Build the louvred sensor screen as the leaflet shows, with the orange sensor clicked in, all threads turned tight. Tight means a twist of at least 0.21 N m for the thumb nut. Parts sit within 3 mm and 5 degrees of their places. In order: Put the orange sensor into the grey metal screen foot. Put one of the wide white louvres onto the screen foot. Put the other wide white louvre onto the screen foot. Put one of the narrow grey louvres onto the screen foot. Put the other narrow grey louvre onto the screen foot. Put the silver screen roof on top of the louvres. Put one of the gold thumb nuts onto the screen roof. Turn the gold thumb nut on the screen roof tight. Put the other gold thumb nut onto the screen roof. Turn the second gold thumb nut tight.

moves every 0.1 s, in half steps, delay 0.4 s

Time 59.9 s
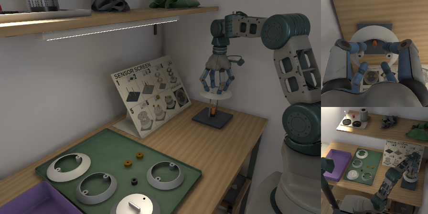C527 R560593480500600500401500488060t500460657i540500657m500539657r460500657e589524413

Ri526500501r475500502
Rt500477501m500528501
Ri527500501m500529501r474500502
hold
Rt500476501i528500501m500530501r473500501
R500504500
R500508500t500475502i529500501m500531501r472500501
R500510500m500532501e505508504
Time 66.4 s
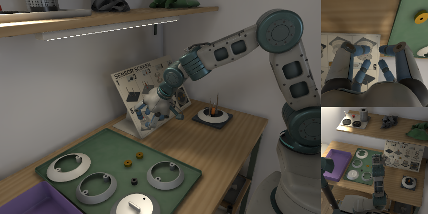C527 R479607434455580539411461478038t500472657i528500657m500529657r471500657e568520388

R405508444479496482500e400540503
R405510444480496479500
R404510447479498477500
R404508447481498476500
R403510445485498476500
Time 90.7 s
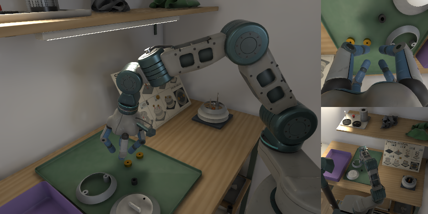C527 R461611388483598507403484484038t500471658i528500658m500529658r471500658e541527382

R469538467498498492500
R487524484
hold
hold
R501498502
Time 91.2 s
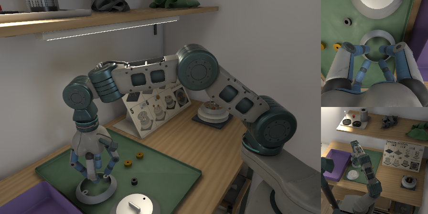C527 R447618373500600501401500484038t500471658i528500658m500529658r471500658e520538377

hold
hold
R498508501
R498524501
R496532502
R498530501
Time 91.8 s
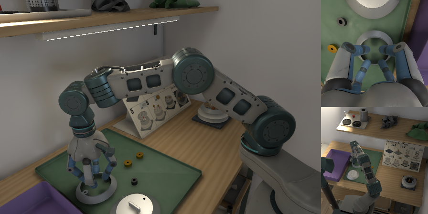C527 R446620372500600500401500484038t500471658i528500658m500529658r471500658e517540376

R498520501
hold
R501502502
hold
hold
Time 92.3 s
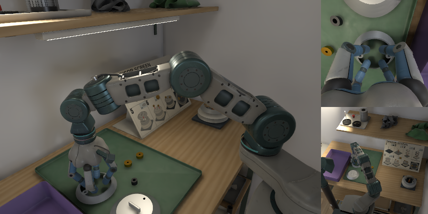C527 R446626372500600500401500484038t500471658i528500658m500529658r471500658e515542376

hold
Rt500494500i507500500m500506500r494500500
Rt500487500i514500500m500513500r487500500
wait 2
Rt500496500m500505500
Rt500496500i505500500m500505500r495500500
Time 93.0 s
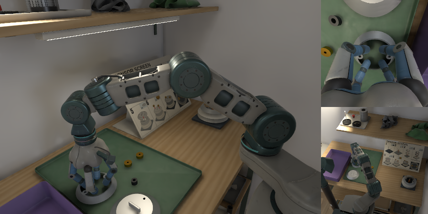C527 R446626372500600500401500484041t500470658i530500658m500530658r470500658e515542376

Rt500495500m500506500r495500500
Rt500495500i506500500r494500500
R500496500t500494501i506500501m500507501r494500501
R500472500i507500501r493500501
R504446503t500493502i507500502m500508502
R514430513t500493501i508500502r492500502
R531428529m500509502
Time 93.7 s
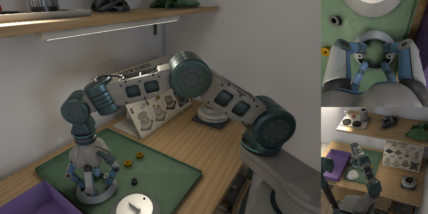C527 R446626372500600500401500484059t500460656i539500656m500539656r461500656e515542376

R550438548499502498500t500492501i509500502m500510502r491500502
R565452563i510500502
R574468572t500491502m500511502r490500502e572472537
R577480572i511500502m500512502e575478535
R578484574t500490502r489500502
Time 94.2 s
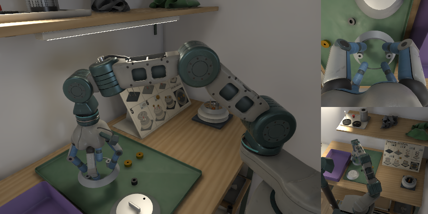C527 R450611376500600500401500484060t500460657i539500657m500539657r461500657e520536377

R578486574i512500502m500513502r488500502
R578486574500502500500t500489501m500514502
R578486574t500489501i513500502r487500502
R577486572t500488502m500515503
R577488572i514500502r486500502
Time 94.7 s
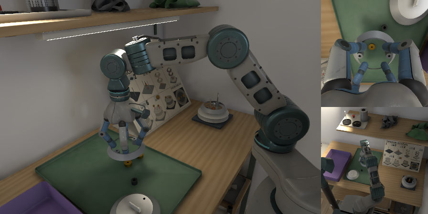C527 R470604395500600500401500485060t500460657i539500657m500539657r461500657e539528386

R578486574t500487502m500516502
R578486574i515500502m500517502r485500502
R578486574499502498500t500486502i516500502
R578486574m500518502r484500502e550496517
R578486574i517500503m500519503r483500503e549498515
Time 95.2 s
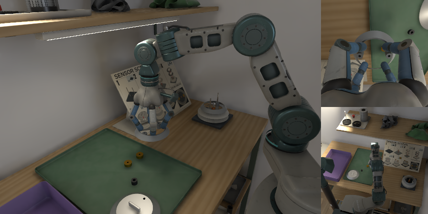C527 R493600417499600500401499486060t500460657i539500657m500539657r461500657e560521393

R577488572502502499500t500485503e543500513
R577488572i518500503m500520503r482500503
R578486574t500484502i519500502m500521502
R578486574r481500502
R578488574t500483502i520500502m500522502
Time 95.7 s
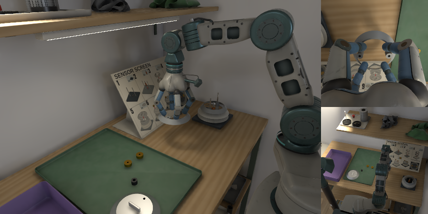C527 R514597436500600500401500487060t500460657i539500657m500539657r461500657e574520397

R578492574r480500502
R578494574500502500500t500482502i521500502m500523501r479500502
R578496574m500524501
R574498572t500481501i522500501r478500501
R570502567m500525501e520518533
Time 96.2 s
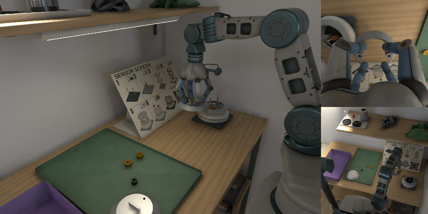C527 R533594454500600500401500487060t500460657i539500657m500539657r461500657e581520401

R564502561t500480501i523500501r477500501e520520533
R554500551t500480502m500526502
R541500539502502499500i524500502m500527502r476500502
R520500521t500479502
R506500508i525500502m500528502r475500502
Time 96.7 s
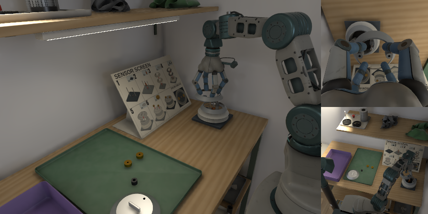C527 R553593473500600499401500488060t500460657i540500657m500539657r461500657e587523409

Rt500478502i526500502m500529502r474500502
R499500498
R499500498t500477502i527500502m500530501r473500502
R497502499500498500500
R497506499t500476502i528500502m500531501r472500502
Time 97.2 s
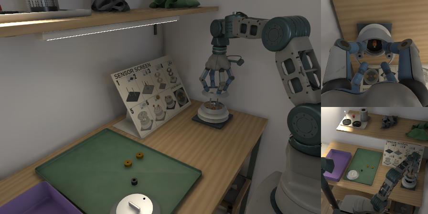C527 R560593480500600500401500489060t500460657i540500657m500539657r461500657e590526414

R497510499m500532502
R499512498t500475502i529500502r471500502
R500516500m500533501
R500524500i530500502m500534501r470500502
R502540499t500474502r469500502
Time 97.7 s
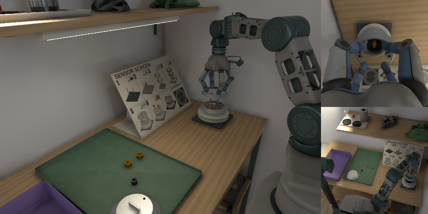C527 R560594480500600500401500488060t500460657i540500657m500539657r461500657e590526414

R502550499i531500502m500535501
R501548497t500473502i532500502m500536501r468500502
R501538497
R501520497t500472502i533500502m500537501r467500502
hold
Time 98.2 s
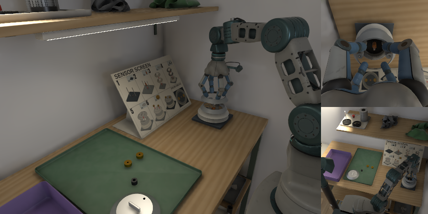C527 R560601480500600500401500488060t500460657i540500657m500539657r461500657e590526415

Rt500471502i534500502m500538501r466500501
Rm500539501
Rt500494503i509500504m500511504r491500504
Rt500508502i493500502m500494502r506500502
R501502497t500508500i493500500m500494500r507500500
Rt500516494i477500491m500477492r523500492
Rt500527487i460500479m500460480r540500480
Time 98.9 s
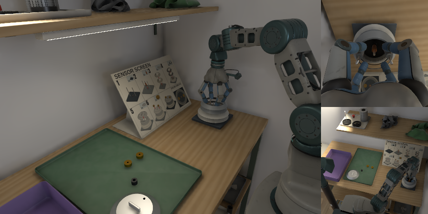C527 R560608480500600500401500488060t500460657i539500657m500539657r461500657e589528416

Rt500528485i458500474m500458474r542500474
Rt500497503i504500503m500503503r497500503
Rt500484509i520500511m500518510r480500511
hold
Rr488500505
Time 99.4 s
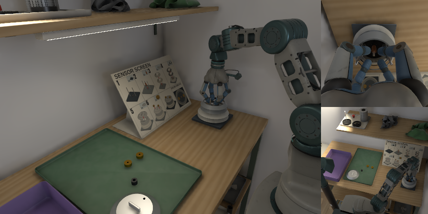C527 R560608479500600500401500488019t500479653i517500651m500517651r483500651e589528416

hold
hold
R500470500i501500500m500501500
R497442499
R487438493
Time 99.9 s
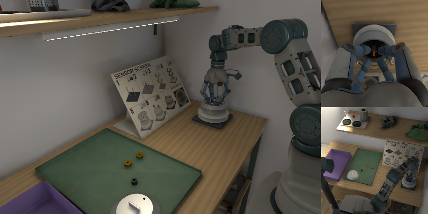C527 R560608480500600500401500488035t500472657i527500657m500527657r473500657e589528416

R473454487
R457472482
R442486472
R427498460e471500488
R415508448502498499500e469500480
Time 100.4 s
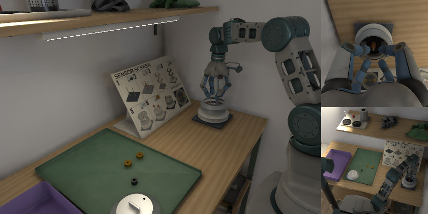C527 R559599479500600500401500488037t500472657i528500658m500528658r472500658e589526414

R419520432508498502500
R430530419515500508500
R444530407521500514500
R451526399524498515500
R454520396522498516500
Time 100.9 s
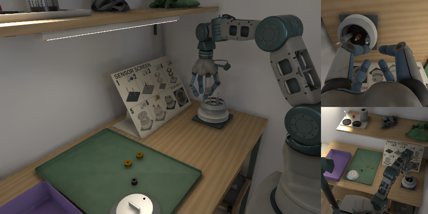C527 R542596470500600501401500487037t500472657i528500658m500528658r472500658e582525410

R454514396518498517500
R454510396514498518500
R454508396508498516500
R450508397502498512500
R450508397496498509500
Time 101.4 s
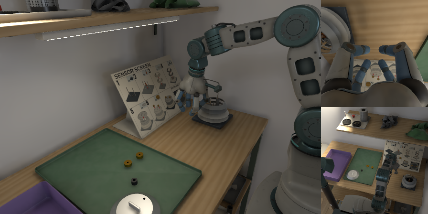C527 R525603444488597521401491486037t500472657i528500658m500528658r472500658e588516389

R450508397488498504500e483506484
R451506399486496499500
R451506399482496492500
R446508399480498488500
R446508399481498485500
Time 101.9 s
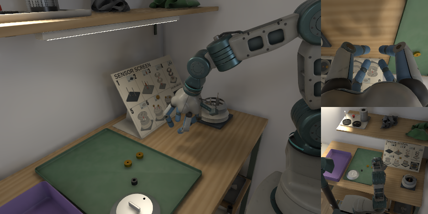C527 R511606416477594524403480484037t500472657i528500658m500528658r472500658e588515381

R451508399484498486500
R449508400486498487500
R448508398490500490500
R448508398493500490500
R451510399493498490500
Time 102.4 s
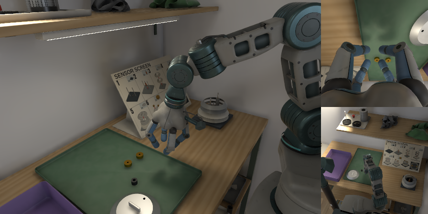C527 R498607389485598509402487485037t500472657i528500658m500528658r472500658e573517380

R453516407494498489500e428532470
R458524416497500490500
R470532435497500495500
R479536457498500496500
R490524481
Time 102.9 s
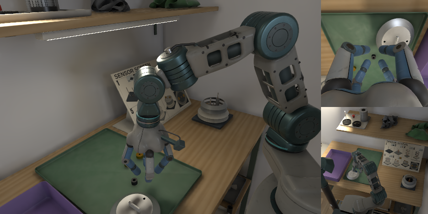C527 R486610364495600502401495485037t500472657i528500658m500528658r472500658e557521376

R497510495
hold
hold
hold
hold
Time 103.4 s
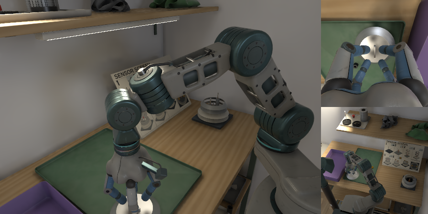C527 R479617349501600501401501485037t500472657i528500658m500528658r472500658e543528369

R500514500
R500528500
R500532500
R500526500
R500514500
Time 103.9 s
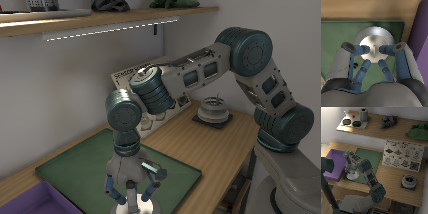C527 R479617349500600500401500485037t500472657i528500658m500528658r472500658e543528370

R500506500
hold
hold
hold
hold
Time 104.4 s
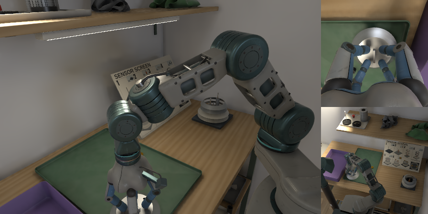C527 R479624349500600500401500485037t500472657i528500658m500528658r472500658e542529369

Rt500512500i488500500m500488500r512500500
hold
Rt500512500i487500500m500487500r513500500
Rt500508497i488500495m500488495r512500495
Rt500516490i476500485m500476485r524500485
Rt500517489i474500482m500474482r526500482
R500484500t500513492i480500487m500480487r521500487
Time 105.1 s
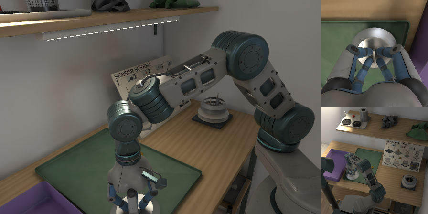C527 R479624349500600500401500485018t500482658i519500658m500519658r481500658e542529369

R501458502t500514492i477500485m500477485r523500485
R506434511t500516490i476500483m500475483r525500483
R517422527t500517489i473500481m500473481r527500481
R532428551t500520487i470500478m500469477r531500477
R546446573t500523484i466500473m500465472r535500472
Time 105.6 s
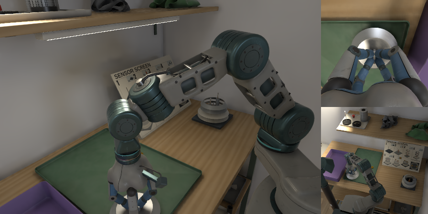C527 R479620349500600500401500485008t500486656i513500656m500513656r487500656e543528369

R556462588t500524483i464500470m500464470r537500470
R559476593
R560482595i464500471m500464470
R558486596e562492523
R558486596
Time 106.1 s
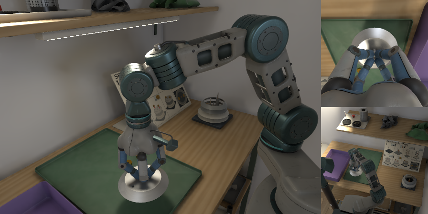C527 R488604364500600500401500485006t500487655i513500655m500513655r487500655e557520377

R560486595502502499500
R559486593
R559486593499502498500
R560486595
R558486596
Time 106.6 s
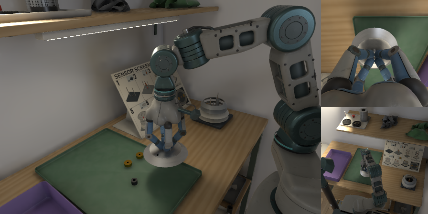C527 R504600390500600500401500486006t500487655i513500655m500513655r487500655e574517383

R557486594502502499500
R558484596
R560486595
R560486595
R557486594
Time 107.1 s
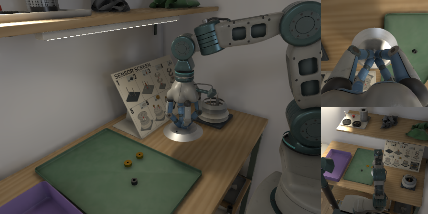C527 R520596415500600499401500487006t500487655i513500655m500513655r487500655e584516387

R557488594e512514527
R558490596502502499500
R560492595
R558494596
R558498596
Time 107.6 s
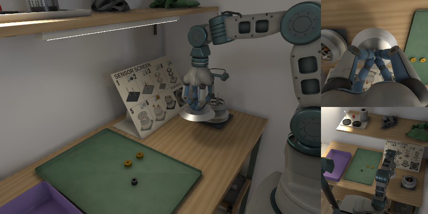C527 R535593440500600499401500487006t500487655i513500655m500513655r487500655e589517393

R558498592
R552500585
R544500574
R536500563
R524500541
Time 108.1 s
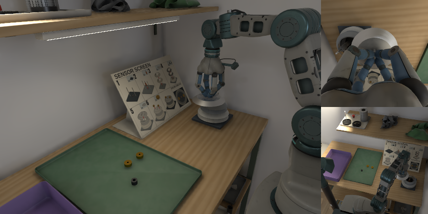C527 R552592466500600499401500488006t500487655i513500655m500513655r487500655e590521405

R510500519
hold
hold
R497498499500502500500t500523485r537499469
hold
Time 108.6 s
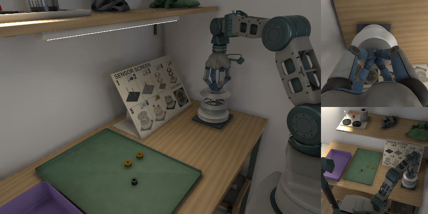C527 R560592480500600500401500488006t500487655i513500655m500513655r487500655e590525414

hold
hold
R500504500
R500508500
R500510500
R500512500
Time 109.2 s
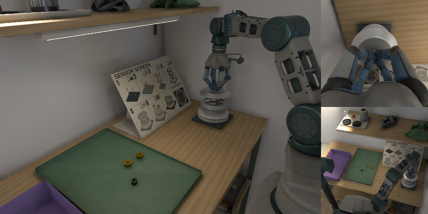C527 R560592480500600500401500489006t500487655i513500655m500513655r487500655e589525414

R500516500e505508502
R499518498
R502512499
hold
hold
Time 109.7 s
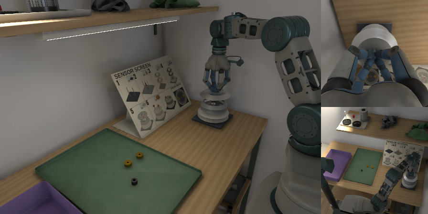C527 R560595480501600500401501489006t500487655i513500655m500513655r487500655e590526414

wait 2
R500510500
R500522500
R499526498
R501520497
R502510499
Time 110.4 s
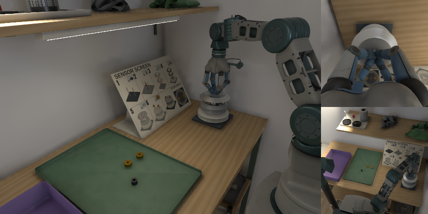C527 R560597480500600500401500489006t500487655i513500655m500513655r487500655e590527414

hold
hold
Rt500518489i472499479m500471478r529499478
Rt500506497i490500494m500489494r511500494
Rt500499500i501500500m500501500r499500500
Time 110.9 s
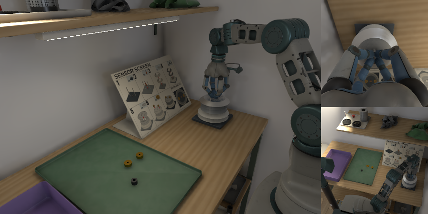C527 R560601480500600500401500489006t500487655i513500655m500513655r487500655e590527415

Rt500497500i503500500m500503500r497500500
R499502498t500496500i504500500m500504500r495500500
Rt500488501i512500501m500513501r487500501
Rt500485501i515500501m500515501r485500501
Rt500486502i515500502m500516502r485500502
Rt500490501i512500501m500512501r488500501
Rt500497501i505500501m500505501r495500501
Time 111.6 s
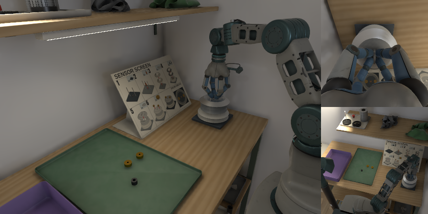C527 R560601479500600500401500489019t500480656i518500656m500518656r481500656e590527415

Rt500508498i487500496m500487496r513500496
Rt500520492i469500487m500470487r531500487
Rt500529485i458500474m500458474r542500474
Rt500521488i470500480m500470480r530500480
Rt500486508i520500509m500519509r483500508
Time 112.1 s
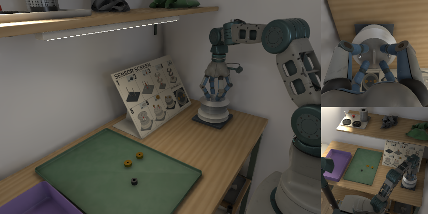C527 R560601479500600500401500489042t500469657i530500656m500530656r470500656e590527415

Rt500482509i524500510m500523510r480500509
Rt500481509i526500510m500525510r478500509
Rt500491503i510500503m500511504r488500504
Ri503500501
R498504501t500499500m500501500
